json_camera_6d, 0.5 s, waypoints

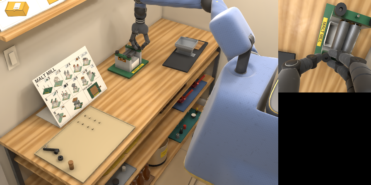R 3 -306 2219, -2 78 62, -93 -24 28, 12, tips 0 -17 176, 15 18 178, -15 17 177. Base. Camera 1297, 1 -78 -63
{"arm": {"position": [0.003, -0.306, 2.219], "rotation": [-0.367, 0.574, -0.732, -0.930, -0.243, 0.276], "gripper": 0.012, "thumb": [0.000, -0.017, 0.176], "index": [0.015, 0.018, 0.178], "middle": [-0.015, 0.017, 0.177]}, "base": [0.000, 0.000, 0.000]}

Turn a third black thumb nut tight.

{"arm": {"position": [0.001, -0.305, 2.216], "rotation": [-0.962, 0.156, -0.223, -0.272, -0.605, 0.748], "gripper": 0.000, "thumb": [0.000, -0.007, 0.172], "index": [0.015, 0.007, 0.174], "middle": [-0.015, 0.010, 0.175]}, "base": [0.000, 0.000, 0.000]}
